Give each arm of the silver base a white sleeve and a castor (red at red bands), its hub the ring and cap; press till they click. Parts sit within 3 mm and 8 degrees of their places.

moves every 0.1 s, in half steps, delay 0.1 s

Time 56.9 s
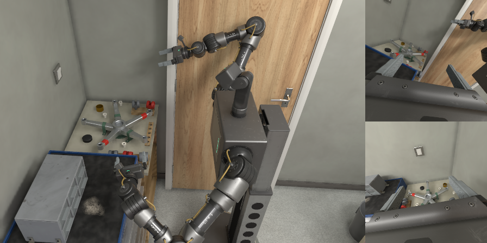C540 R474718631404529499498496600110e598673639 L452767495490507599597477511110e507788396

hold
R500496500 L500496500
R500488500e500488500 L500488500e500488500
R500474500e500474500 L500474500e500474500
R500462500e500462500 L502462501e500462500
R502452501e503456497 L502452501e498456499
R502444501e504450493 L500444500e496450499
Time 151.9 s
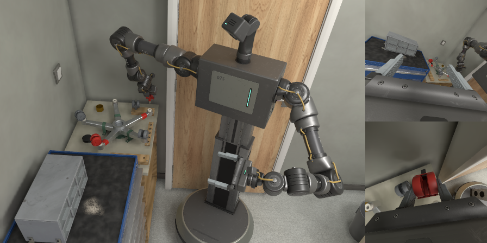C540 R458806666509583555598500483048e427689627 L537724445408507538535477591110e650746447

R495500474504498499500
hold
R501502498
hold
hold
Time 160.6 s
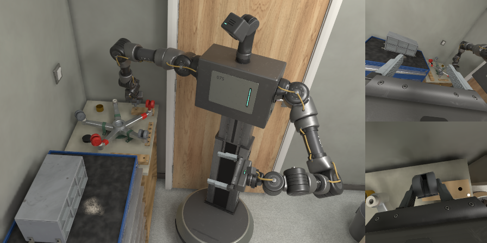C540 R432823676497584554600500505048e427702626 L536724445408507538535477591110e650746447

R436422514506526500500
R415440516506526500500
R410466517506524500500
R419484517504518499500
R441496511504512501500
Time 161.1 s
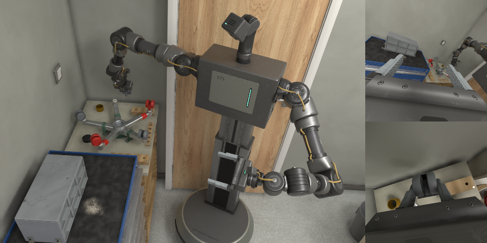C540 R416806679509582557599500485048e428690628 L537724445408507538535477591110e650746447

R463500506502506501500
R485502502
hold
hold
hold
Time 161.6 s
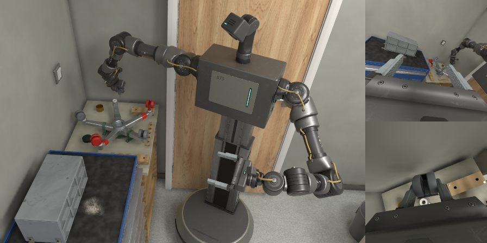C540 R407806681512581557598500480048e427695626 L536724445408507538535477591110e650746447

hold
R484500489
R470502479502500501500
R466504474
R469506475
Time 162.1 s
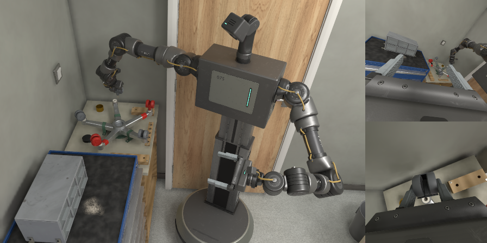C540 R404806678512581557598500480048e426696626 L536724445408507538535477591110e650746447

R478504483
R485506488
R491508495
R497510497
R500516500
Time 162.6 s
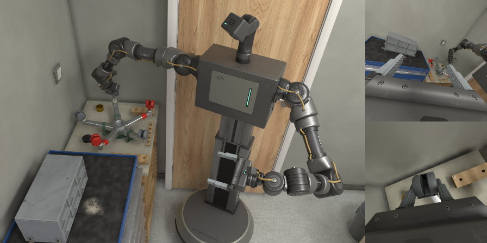C540 R399808675512581558598500480048e426701624 L536724445408507538535477591110e650746447

R502522501
R502526501
R498526501
R502528499
R500526500
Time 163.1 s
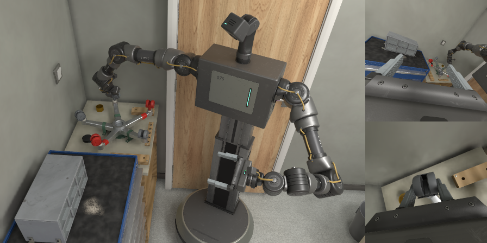C540 R399813675512580558598500480048e425706622 L536724445408507538535477591110e650746447

R500536500
R498544499
R498544499
hold
hold
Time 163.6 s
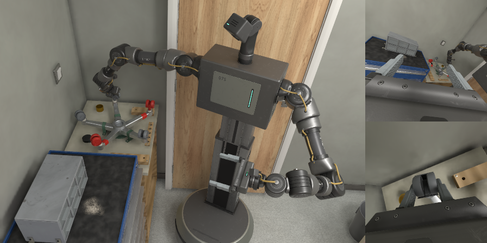C540 R399813675512580559598501480049e425709621 L538725444408506538535477591110e651746447

R498528499
R498514499
R498504499
R499498502
R499496502
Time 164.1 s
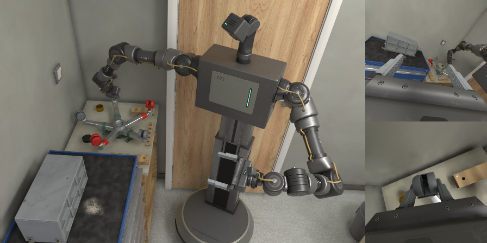C540 R399813675512580559598501480049e425707622 L536724445408507538535477591110e650746447

hold
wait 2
R499498502496500499514
hold
R500498500
hold
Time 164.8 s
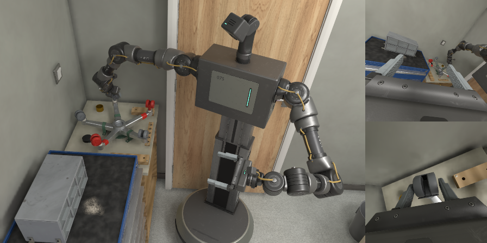C540 R399813675512580558598500480063e425706622 L536724445408507538535477591110e650746447

R501494496
R500484494
R497466487500498500500
R496446478502496501500
R491444464502486501500
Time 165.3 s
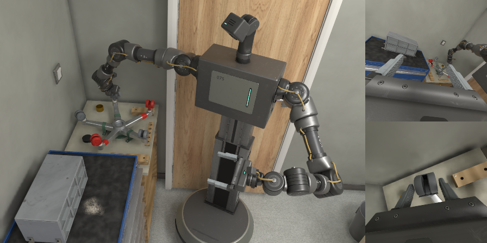C540 R399810674512581558598500480063e425703623 L536724445408507538535477591110e650746447

R484458446504474499500
R477484440506464500503
R470512442508462500500
R464534457508460500500
R458552470508458500500
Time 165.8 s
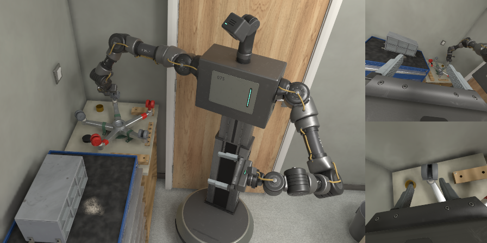C540 R394802662498578562600501502066e426695625 L537724445408507538535477591110e650746447

R456562488510460501500
R454572502510460503500
R452578516507460504500
R448580531507462504500
R449576542505466504500e508584477
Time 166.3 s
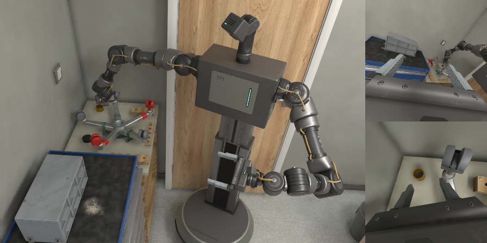C540 R383818659476573563593500536066e425710620 L536724445408507538535477591110e650746447

R452568547503472503500
R460550541501480502500
R476532535
R487516523
hold
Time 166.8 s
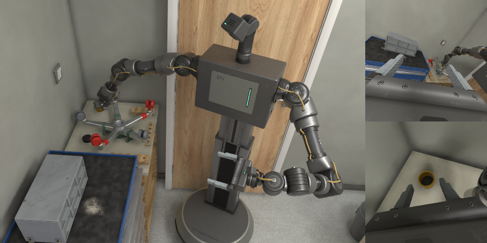C540 R373833669462571559584500554066e428729616 L536724445408507538535477591110e650746447

hold
hold
hold
R490510514
R483518524
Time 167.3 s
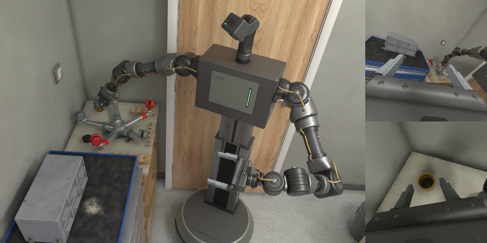C540 R372834671462571559584500554066e429731615 L536724445408507538535477591110e650746447

R485520525
R489512516
R496506507
hold
R502500501
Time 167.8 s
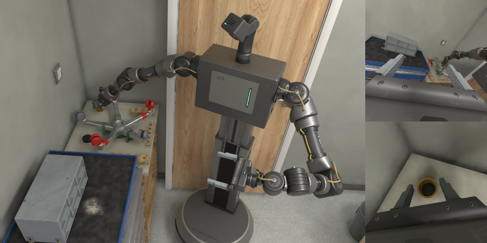C540 R369837675462571559584500554066e434741614 L536724445408507538535477591110e650746447

R500500500502500501460
R500500500502500501460
R500500500500500500460
R499498502500500500460
R500498500500500500490
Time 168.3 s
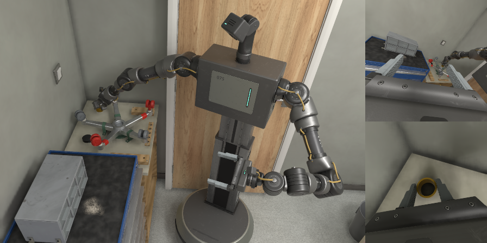C540 R369837675462571560584500554049e434742614 L536724445408507538535477591110e650746447

R504494493500500500490
R511486484500498500490
R521472470500496500500
R529460454500492500500
R537448440500486500500
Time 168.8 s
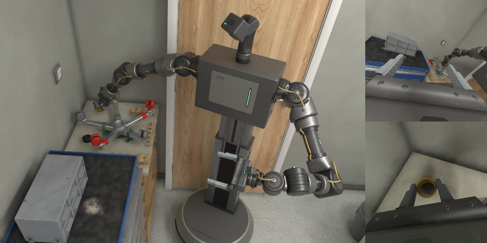C540 R372834671460570559583500556049e430734615 L536724445408507538535477591110e650746447

R544442429500478500500
R548440422500472500500
R551442421500470500500
R552448423498470499500
R556454424498470499500
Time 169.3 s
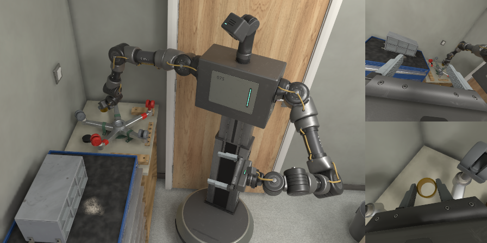C540 R383820653449570550569500572049e425708622 L536724445408507538535477591110e650746447

R558462423500470500500
R561470419500468500500
R566482418500468500500
R567494421500468500500
R563506430500472500500
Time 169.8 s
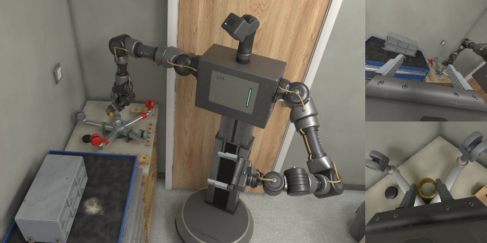C540 R398813633438571534548500588049e426697625 L536724445408507538535477591110e650746447

R551514443500478500500
R536518460500486500500
R521514475500492500500
R511508489500496500500
hold
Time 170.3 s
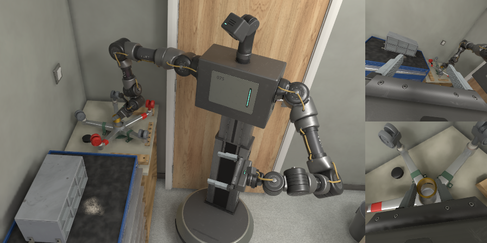C540 R408816622434571525535500594049e426703624 L536724445408507538535477591110e650746447

hold
hold
R508502492
R514504485
R517508484
R514508487
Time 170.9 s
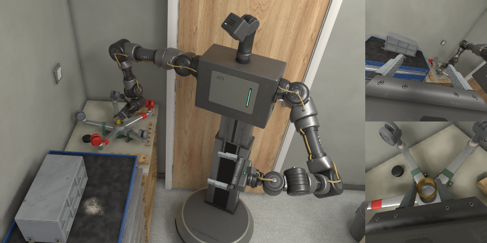C540 R410816621434571525535500594049e426704624 L536724445408507538535477591110e650746447

R508510492
R503510497
R500516500
R499522502
R500524500
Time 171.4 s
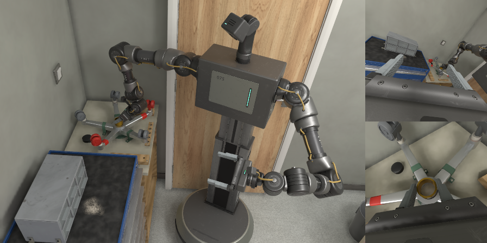C540 R411819619434571525535500594049e426708623 L536724445408507538535477591110e650746447

R502524501
R502520501
R502512501
R500504500
R500502500
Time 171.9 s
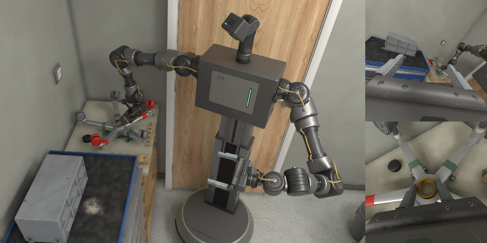C540 R411824619433570525535500594049e426712621 L537724445408507538535477591110e650746447

hold
hold
hold
R500502500500500500514
hold
hold
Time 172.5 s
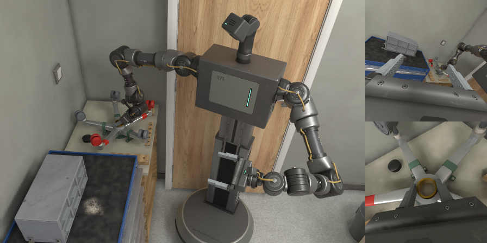C540 R411824619433570525535500594049e426712621 L537724445408507538535477591110e650746447

hold
R499500498
R501492496
R504480493
R498460483501498498500
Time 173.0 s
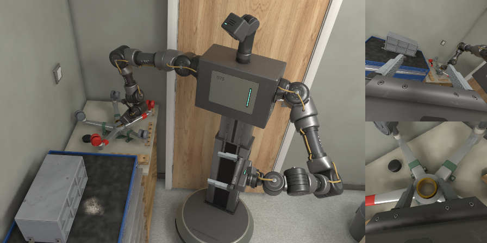C540 R412823619433570525535500594063e426712622 L536724445408507538535477591110e650746447

R484446469499494498500
R452452454497490495500
R424470444498488493511
R401494444498488493500
R395514451498486491500
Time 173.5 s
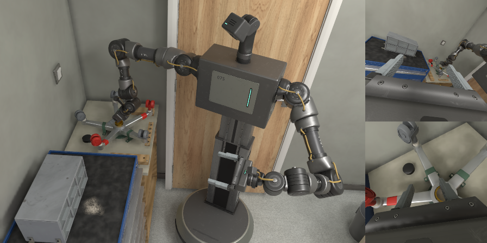C540 R401813609435573519528500596064e425701623 L537724445408507538535477591110e650746447

R397532459498486491500
R401542467498486491500
R404556472498486493500
R412564480498486493500
R429570487498488493500
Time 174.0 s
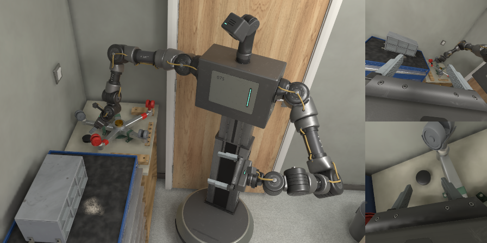C540 R376824600438578511517500599074e424707620 L537724445408507538535477591110e650746447

R448568492499490496500e499564465
R469554498499494498500
R486534498
R497516503
hold
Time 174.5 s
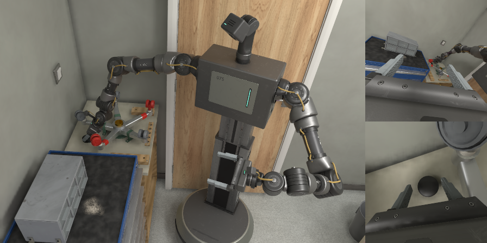C540 R366837599440580507511500599074e424721613 L536724445408507538535477591110e650746447

hold
hold
hold
R496512501
R493522504
R493524502
